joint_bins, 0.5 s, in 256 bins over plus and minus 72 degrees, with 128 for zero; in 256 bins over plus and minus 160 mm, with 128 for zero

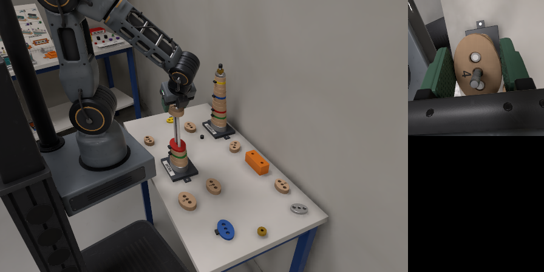R joints 33 -9 141 35 65 49, 302 -42 266, 13 54 -83, 98 -22 1, 52. Torso joints 476. Base. Camera -155 -781 723, 51 65 -56, 79 -62 0

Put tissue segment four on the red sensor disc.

145 148 125 146 151 99 137 128 128 128 128
